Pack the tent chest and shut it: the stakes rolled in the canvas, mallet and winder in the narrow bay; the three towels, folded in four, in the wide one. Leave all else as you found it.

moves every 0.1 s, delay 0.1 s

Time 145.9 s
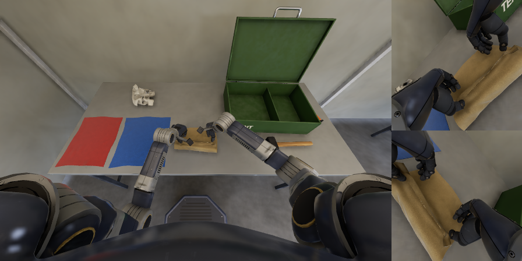C557 R521667345505598483471518594029t515525624i521569625m504569625r487570622l472572609e585616275 L479666343501600503469503405032t515478624i521431625m504431625r488430622l472428609e449633245 E500557

R502498512510500502500l500502500 L495499515t500500501m500498500r500498500
R503500514509500502500 L494500518t500498501
R503501514508500503500 L493501519500499500500
R503500513507500502500 L493501516t500498500
R503500510505500501500 L495501512501499500500
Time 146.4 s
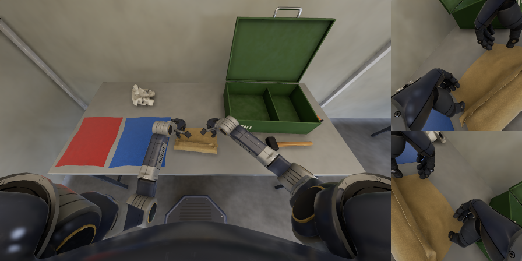C557 R522667352501600499471501596035t515522624i521572625m504572625r487573622l472574609e586618272 L476666352501600503469503405036t515480624i521428625m504428625r488428622l472426609e452632252 E500557

R501500505503500501500 L497500507501499500500
R500499501
hold
hold
R500503500e502498504 L501503501t500499500
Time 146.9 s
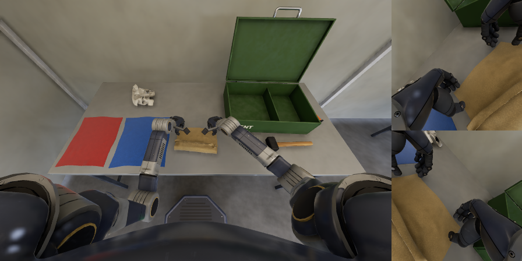C557 R523667355499600504471496596035t515522624i521572625m504572625r487573622l472574609e586618271 L475667356501600504471504405036t515479624i521428625m504428625r487428622l472426609e453631254 E500557

R501506501t500501500r500499500l500499500 L502507503i500499500r500501500l501501500
R502508502t500505500i500497500m500499500 L502509504t500495499i500502500m500501500
R501508501t500501500i499500500m500501500 L502509504t500499500i500501500
R500507500i500499500m500499500 L501507503t500495499i500502500
R500506499 L500506501t500501500
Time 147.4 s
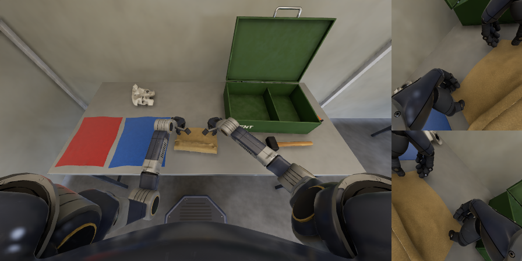C557 R524671356499600503471496596033t515524624i521571625m504572625r487572622l472573609e586618272 L476671358501600503470503405032t515476624i521429625m504429625r488428622l473427609e453631256 E500557

R500506499 L499505500
R500505499 L499505499
R500504499 L500504499i500499500
R500503499 L500504499
Lt500501501
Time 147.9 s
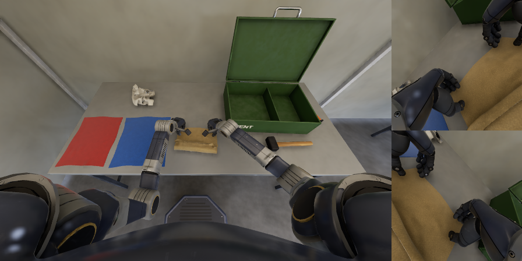C557 R524673357499600504471496596032t515523624i521571625m504571625r487572622l472573609e585618272 L476673358501600504471504405032t515477624i521429625m504429625r488428622l473427609e453631256 E500557

hold
hold
R500503498t500503500i500495500m500495500r500495500l500495500 L499504497t501496500i500504500m500505500r500505500l500504500
R501503497 L498504495
R501503496i500495500m500495500r500495500l500495500 L498504495t501496500i500504500m500505500r500505500l500504500
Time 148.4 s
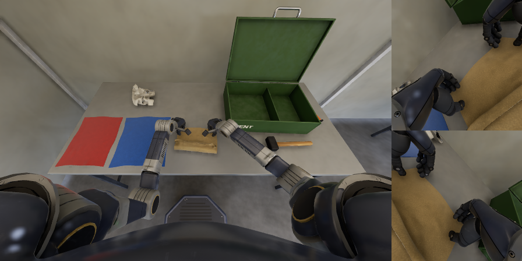C557 R524673357499600503471496596027t515525624i521567625m504567625r487568622l472570609e585618272 L476673358501600504471504404027t515474624i521432625m504433625r488432622l473430609e453631256 E500557

R501503496t500503500i500495500m500495500r500495500l500495500 L499504496t500497500i500504500m500505500r500505500l500505500
R501503496t500502501i500495500m500495500r500495500l500495500 L499504496t500497500i500504500m500505500r500505500l500505500
R501503496t500502501i500495500m500495500r500495500l501495500 L499504495i500504500m500505500r500505500l500505500
R501503496t500502501i500495500m500495500r500495500l501495500 L499504495t500498500i500504500m500505500r500505500l500505500
R501503495t500503500i500495500m500495500r500495500l500495500 L499504495t500498501i500504500m500505500r500505500l500505500
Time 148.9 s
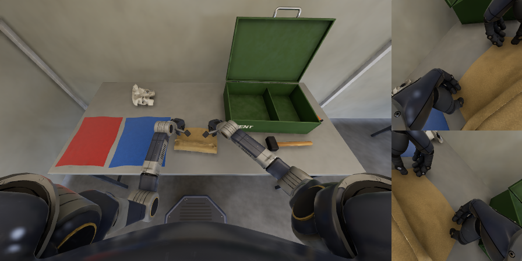C557 R524673355499600504471496596014t515531624i521560626m504560625r487561622l473563609e585619270 L475673357501600504471504404015t515469623i521437625m504440625r488439622l473437609e453632255 E500557

R501503496t500503501i500495500m500495500r500495500l500495500 L499503495i500504500m500505500r500505500l500505500
R501503496t500502501i500494500m500495500r500494500l500495500 L499503495t500499501i500504500m500505500r500505500l500505500
R501503496t501502501i500494500m500495500r500494500l500495500 L499503495t500498501i500504500m500505500r500505500l500505500
R501503496t500504500i500494499m500495500r500494500l500495500 L498503495t500498501i500505500m500505500r500505500l500505500
Rt500504500i500494499m500495500r500494500l500495500 Lt500498501i500505500m500505500r500506500l500506500
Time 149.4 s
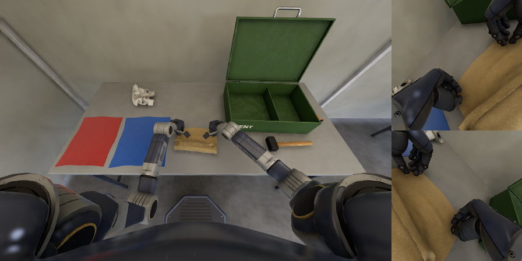C557 R525673353499600504471496596000t515538624i521552626m504552625r487552622l472555609e586620268 L475673355501600504471504405001t515462624i521444625m504447625r487447622l472444609e452632253 E500557

Ri500495499m500495500r500495500l500495500 Lt500497501i500505500m500505500r500506500l500506500
Rt500504500m500495500l500496500 Lt500497501i500505500m500505500l500505500
R500503499t500504500 Lt500495500i500505499
Rt500505500 Lt500494500i500506499
Rt500506500 Li500503499
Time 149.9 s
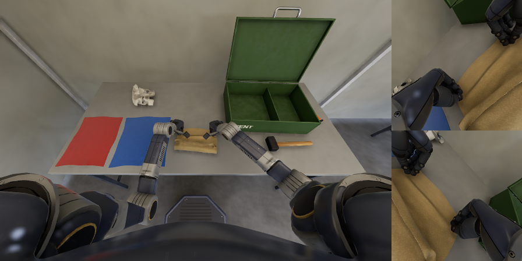C557 R525673353499600504471496596000t515540625i522550625m504547626r487547622l472549609e586620268 L475673355501600504471504405000t515459625i522449626m504453626r487453622l472451610e452632253 E500557

Rt500507499 Lt501486494i499508497m501504497
R500503499m500499499 Lt501482493i498511496m501506497
R500500501499500500500t500504499i499499499m500502499r500502500l500502500 L500501500499500500500t501488495i499507497m500502498r500498500l500497500
R500496502t501502499i499500500m500503499r500504500l500504500 L500497501498500500500t501496498i499502499m500497500r500495500l500495500
R499495503499500499500t501492499i500510501m500512500r500510500l500512500 L500495502t501510500i500491501m500487501r500488500l500489500
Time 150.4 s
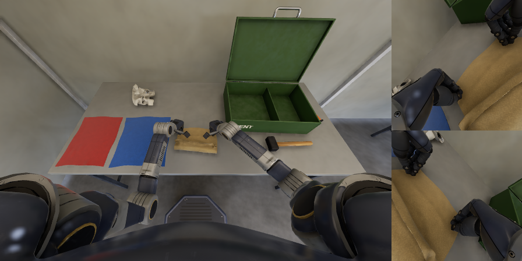C557 R525672353499600503471497596000t515542625i521552626m504550626r487549622l472551609e586619268 L475673355501600502471502404000t515457625i521450625m504453625r488451622l472449609e452632253 E500557

R499495502499500499500t500498499i500502500m500504500r500505500l500505500 L501495502499500500500t500502499i500494501m500494500r500495500l500496500
R499496502t500490499i500509500m500510500r501508499l500508500 L501496502t501508500i500490500m500490500r500490500l500492500
R498498503499500500500t500499500i500503499m500501500r500502500l500501500 L501498503t500501500i500496499m500498500r500499500l500498500
R498500504t500491500i500511499m500509500r500509500l499509500 L501500504499500501500t500510500i500489499m500490500r500491500l500491500
R498500504t500498500i500503499m500502500r500504500l501503500 L501500504t500502500i500497499m500497500r500499500l500497500
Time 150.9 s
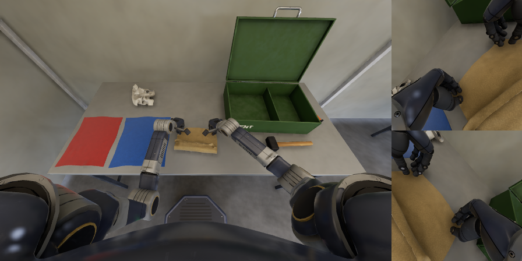C557 R524671355500600501471499596008t515535625i521558626m504559626r487558621l472560609e586618271 L475671356501600501471501404006t515464625i521443626m504442625r487441622l472440609e453631256 E500557

R498499504t500490500i500510500m500509500r500510500l500510500 L501500504t500510500i500490500m500490500r500491500l500490500
R498499504499500500500t500498500i500502500m500502500r500503500l501503500 L501500503t500503500i500497500m500497500r500497500l501497500
R498500503t500490500i500510500m500510500r500510500l500510500 L501499503500500500500t500511500i500489500m500490500r500490500l501490500
R499500502t500498500i500502500m500502500r500502500l500502500 L501499502t500502500i500497500m500498500r500497500l500498500
R499500501t500492500i500508500m500508500r500508500l500508500 L501500501t500508500i500492500m500492500r500492500l500492500
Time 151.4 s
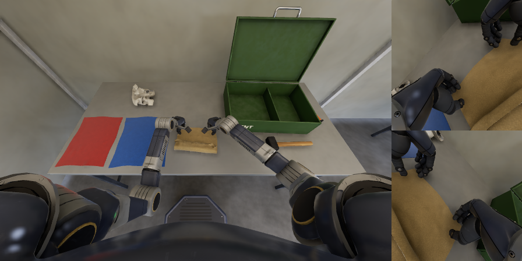C557 R523671357500600499471501596030t515524625i521569626m504570626r487570622l472572609e585617275 L476671359500600500471500404030t515476625i521430625m504430625r487430622l473428610e454630259 E500557

L501501500
R500502500 L500503499
R500505499 L500504499
R500505499 L499505499
R500504499 L499504499
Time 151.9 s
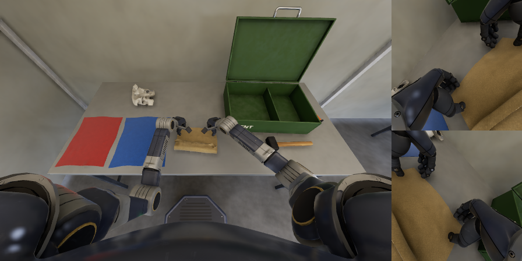C557 R523673358500600500471500596039t515520625i521574626m504574626r487575622l472577609e584617275 L476673359500600500470500404040t515481624i521426625m504425625r487425622l473423610e454630259 E500557

R500503499e500498503
hold
hold
Rm501500500
Rt500502500i499499500m501498500r500499500l500499500 Lt500498500r500502500l500502500
R500503498 L499504498i500501500m500502500
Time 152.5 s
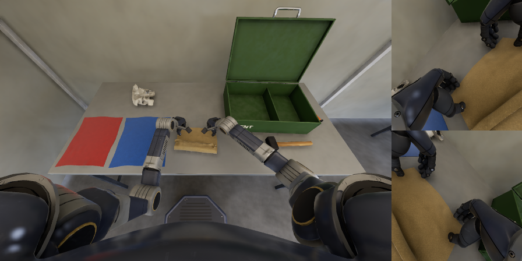C557 R523673358500600500471500596039t515519625i521574626m504574625r487575622l472577609e585617276 L476673360500600500471500404040t515481624i521426625m504425625r487425622l473424610e454630259 E500557

R500503497t500504500i500497500m500497500r500497500l500497500 L499504497t500497500i500503500m500503500r500503500
R501503497t501510498i500494499m500498499r500493500l500493500 Lt501489498i500505499r500504500l500504500
R501503497t502519496i500489498m500496499 L499504496t502478495i500511498m500504499r500504500
R500503497500500499500t503528491i500484496m500493498r500495500l500495500 L498503496t503468489i499515496m500507497r500504500l500504500
R500502496t502525491i500485496m500492498r500497500l500497500 L498503496t502475491i499514497m500508498r500503500l500504500
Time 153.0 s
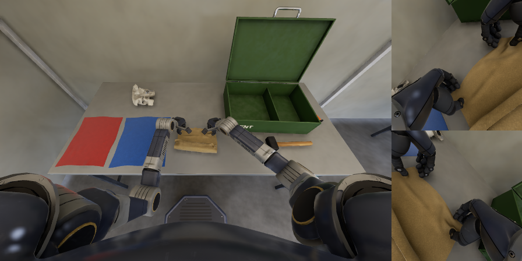C557 R523674357500600500471500596014t516537621i521564624m505568624r487567622l472569609e585617274 L476673359500600500471500404012t516461620i521437623m504431624r487431622l472429610e454631258 E500557

Rt501516494i500489497m500493498r500496500l500496500 Lt501486495m500507499r500504500l500505500
R501500496t500504500i500496500m500495500r500495500l500495500 L499500496t500499501i500503500r500505500l500505500
R501500496t500498502i500497500r500495500l501495500 L499501496t500502502r500505500l500505499
Rt500496503i500498500r500496500l501496500 L499501496t500504503i500502500m500501501r500505500l500504499
R500501497t500494503i500499500m500499501r500496500l500496500 Lt499505503i500501501l500504500
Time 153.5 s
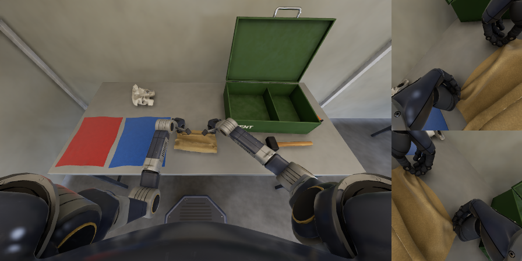C557 R524674356500600500471500596000t516547619i521557623m505561623r487561622l473563609e585618273 L476674357500600500471500404000t517453618i520441623m504438623r487438622l472436609e454631257 E500557

Rt499493503i500500501m500501501 L499501497t499507503i500499501m500500501r500503500
R500501498t499493503i500501501r500497500l500497500 Lt499507503m500500501l500502500
Rt499494502i500502501 Lt499507503i501498501r500502500l500502500
Rt500495502 Lt500506502i501498501
Rt500496501i500503501m500501501
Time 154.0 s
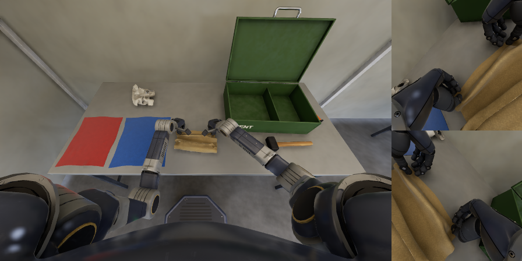C557 R524674356500600500471500596006t515538622i521558624m505561624r487557622l473559609e585618273 L476673357500600500471500404007t515462623i521441624m504438624r487441622l472440609e453631257 E500557

Rt500494502i500504502 Lt500503501i500498501r500501500
Lt500503501i500497501
Ri500503501
R500502499r500499500l500499500 Lt500503501m500499501
Ri500502501
R500500500i500502501r500501500l500501500 L499500499t500503501r500499500l500499500
R500497500t499496501i500503501r500504500l500504500 L500497500t500505501i500497501r500496500l500497500
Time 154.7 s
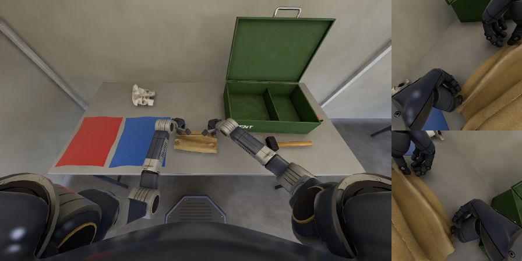C557 R524673356500600500471500596010t516535623i521559625m505562625r487556622l472558609e585618273 L476673357500600500471500404010t515464623i521440624m504438625r487442622l472440609e453631257 E500557

R500494501t499494501i500506501m499503501r500508500l500507500 L500493501t500506501i500496501m500497500r500493500l500493500
R499490501t499497500i500503500m499501500r500506500 L501490501i500498501m500499500r500495500l500495500
R499491499t500496500i500504500m500504500r500507500l500507500 L501490500t500504500i500497500m500497500r500495500l500495500
R499493498t500499500i500500499m500501500r500502500l500502500 L500493499t500502500i500499500m500499500r500498500l500498500
R500495497501500500500t500495500i500505500m500505500r500505500l500506500 L500494498t500504500i500496500m500496500r500495500l500495500
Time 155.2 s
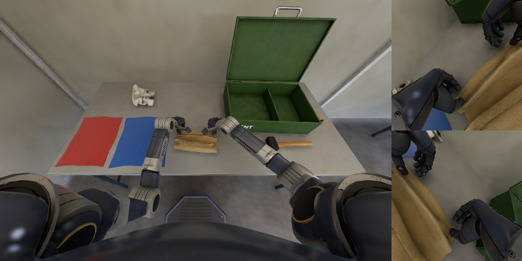C557 R524670356500600500471501596020t515529624i521565626m504565625r487565622l472567610e586617273 L476670357500600500471500404021t515471624i521435625m504435625r487435622l472433609e454631257 E500557

R500496496t500498500i500501500m500501500r500501500l500502500 L500495497t500502500i500499500m500499500r500498500l500499500
R500497494t500493500i500507500m500507500r500507500l500507500 L500496496t500506500i500494500m500494500r500494500l500494500
R500497493t500499500i500501500m500501500r500501500l500501500 L500497495t500501500i500499500m500499500r500499500l500499500
R501497492t500492500i500508500m500508500r500508500l500508500 L500497495501500500500t500507500i500493500m500493500r500493500l501493500
R501497492t500499500i500501500m500501500r500501500l500501500 L499498495t500501500i500499500m500499500r500499500l501499500
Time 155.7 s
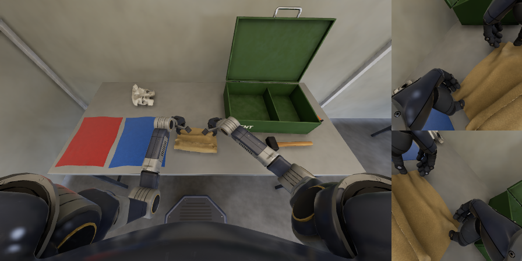C557 R524668354500600500471500596030t515524624i521569625m504570625r487570622l472572610e586618271 L476668356500600500471500404030t515476624i521431625m504430625r487430622l472428609e454631257 E500557

R500498493t500492500i500508500m500508500r500508500l500508500 L499499495t500508500i500492500m500493500r500493500l500493500
R499500493t500499500i500501500m500501500r500501500l500501499 L500499495t500501500i500499500m500499500r500500499l500499500
R500501494t500492500i500508500m500507500r500507500l500507499e502500497 L500500495t500507500i500493500m500493500r500493500l500493500
R500502494t500499500i500501500m500501500r500501500l500500499e502500497 L500502494t500501500i500499500m500499500r500499500l500499500
R500503495t500494500i500506500m500506500r500506500l500505500e501501497 L500503494t500506500i500495500m500495500r500494500l500495500
